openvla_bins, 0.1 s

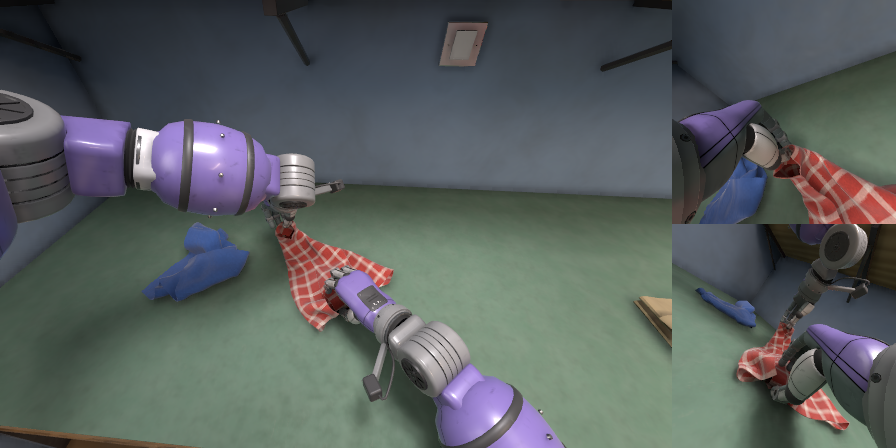R 4 151 531, -31 32 89, -47 -87 15, 34, tips 15 22 125, 21 71 126, 4 71 125, -13 72 122. L -117 -2 613, -6 69 72, 50 65 -57, 0, tips 16 -45 122, 20 -58 125, 4 -59 125, -13 -54 121. Base. Head 8 42. Camera 495, 0 -74 -67

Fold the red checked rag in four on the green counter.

127 127 129 128 128 128 91 128 128 128 128 128 128 128 128 128 128 128 128 128 128 128 128 128 128 0 128 128 128 128 128 128 128 128 128 128 128 128 128 128 128 128 128
